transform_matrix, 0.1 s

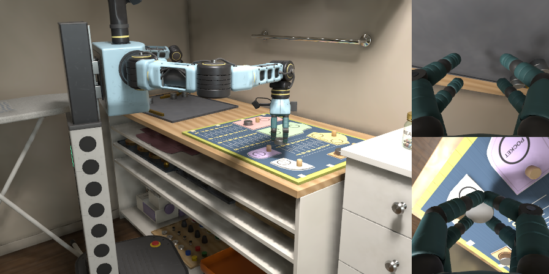R 482 -367 87, -5 -8 -100, 51 86 -10, 0, tips 21 -2 126, 19 9 129, -19 14 129, -19 -17 131. L 470 594 91, 31 29 -91, -64 76 2, 46, tips 18 31 131, 19 -31 131, -19 -31 131, -19 31 131. Base. Camera -177 -1463 506, 33 89 -31, 93 -35 -4
right matrix: -0.859 0.509 -0.050 0.482 0.512 0.855 -0.084 -0.367 0.000 -0.097 -0.995 0.087; gripper: 0.000; thumb: 0.021 -0.002 0.126; index: 0.019 0.009 0.129; middle: -0.019 0.014 0.129; ring: -0.019 -0.017 0.131
left matrix: -0.698 -0.644 0.314 0.470 -0.577 0.765 0.285 0.594 -0.424 0.018 -0.906 0.091; gripper: 0.046; thumb: 0.018 0.031 0.131; index: 0.019 -0.031 0.131; middle: -0.019 -0.031 0.131; ring: -0.019 0.031 0.131
base: 0.000 0.000 0.000

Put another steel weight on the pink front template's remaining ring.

right matrix: -0.859 0.509 -0.050 0.482 0.511 0.855 -0.085 -0.379 -0.001 -0.098 -0.995 0.088; thumb: 0.019 0.012 0.117; index: 0.019 -0.023 0.106; middle: -0.019 -0.021 0.106; ring: -0.019 0.022 0.105
left matrix: -0.664 -0.664 0.344 0.456 -0.582 0.747 0.320 0.669 -0.470 0.013 -0.883 0.092; gripper: 0.047; thumb: 0.019 0.031 0.131; index: 0.019 -0.032 0.131; middle: -0.019 -0.032 0.131
